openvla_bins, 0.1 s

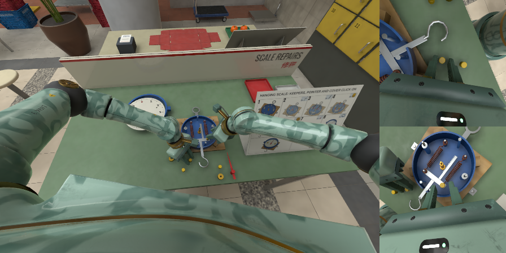R 98 32 628, -38 24 89, 57 -70 43, 30. L -3 150 633, 37 69 62, -56 70 -44, 26. Base. Head 9 58. Camera 633, 0 -53 -85

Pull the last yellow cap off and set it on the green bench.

128 128 128 128 128 128 70 129 119 117 128 128 128 60 128 128 128 128 128
